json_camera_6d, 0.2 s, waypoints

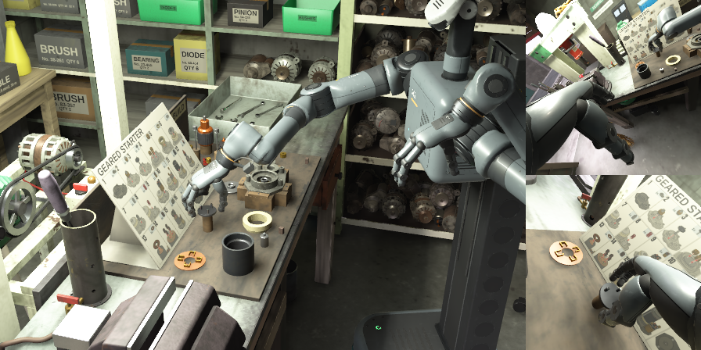R -150 91 1799, -1 87 49, -98 10 -20, 61, tips 17 8 123, 27 85 125, 6 85 124, -13 41 66. L 334 -7 1368, 1 87 49, 100 -5 7, 96, tips 17 13 122, 29 -106 123, 6 -107 125, -18 -107 121. Base. Camera 1848, -1 -87 -49
{"right": {"position": [-0.150, 0.091, 1.799], "rotation": [0.219, 0.483, -0.848, -0.976, 0.098, -0.196], "gripper": 0.061, "thumb": [0.017, 0.008, 0.123], "index": [0.027, 0.085, 0.125], "middle": [0.006, 0.085, 0.124], "ring": [-0.013, 0.041, 0.066]}, "left": {"position": [0.334, -0.007, 1.368], "rotation": [-0.084, -0.486, 0.870, 0.996, -0.050, 0.068], "gripper": 0.096, "thumb": [0.017, 0.013, 0.122], "index": [0.029, -0.106, 0.123], "middle": [0.006, -0.107, 0.125], "ring": [-0.018, -0.107, 0.121]}, "base": [0.000, 0.000, 0.000]}

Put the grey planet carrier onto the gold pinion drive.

{"right": {"position": [-0.150, 0.090, 1.799], "rotation": [0.218, 0.483, -0.848, -0.976, 0.098, -0.196], "gripper": 0.059, "thumb": [0.017, 0.010, 0.123], "index": [0.027, 0.084, 0.125], "middle": [0.006, 0.084, 0.124], "ring": [-0.013, 0.041, 0.066]}, "left": {"position": [0.334, -0.007, 1.368], "rotation": [-0.084, -0.486, 0.870, 0.996, -0.050, 0.068], "gripper": 0.096, "thumb": [0.017, 0.013, 0.122], "index": [0.029, -0.106, 0.123], "middle": [0.006, -0.107, 0.125], "ring": [-0.018, -0.107, 0.121]}, "base": [0.000, 0.000, 0.000]}
